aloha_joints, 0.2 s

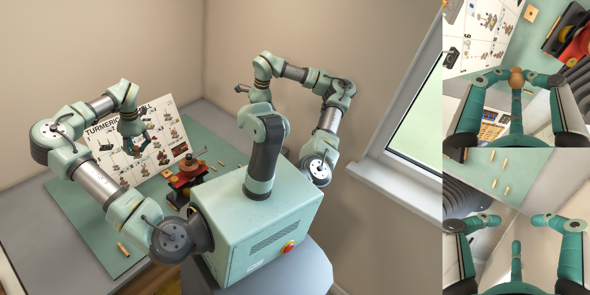R joints 117 60 -101 105 -116 122 -100, 447 -345 282, 0 0 -100, 23 -97 0, 55, tips 0 -36 136, 30 18 137, -31 18 137. L joints 113 30 -106 93 -102 102 -83, 519 147 252, 0 0 -100, -35 -94 0, 19, tips 0 19 145, 16 -9 145, -14 -7 146. Torso joints 378. Base. Camera -292 333 986, 61 -43 -67, -52 -85 6
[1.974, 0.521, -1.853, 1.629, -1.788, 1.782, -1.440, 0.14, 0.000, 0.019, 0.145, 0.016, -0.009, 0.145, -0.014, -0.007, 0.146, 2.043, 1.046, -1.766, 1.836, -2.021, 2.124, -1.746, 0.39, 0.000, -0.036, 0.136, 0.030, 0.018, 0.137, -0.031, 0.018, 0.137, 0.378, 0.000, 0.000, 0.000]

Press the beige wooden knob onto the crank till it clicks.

[1.985, 0.379, -1.779, 1.661, -1.763, 1.801, -1.204, 0.03, 0.000, 0.005, 0.138, -0.002, 0.001, 0.135, 0.005, 0.002, 0.135, 2.043, 1.046, -1.766, 1.836, -2.021, 2.124, -1.747, 0.39, 0.000, -0.036, 0.137, 0.031, 0.018, 0.137, -0.031, 0.018, 0.137, 0.378, 0.000, 0.000, 0.000]
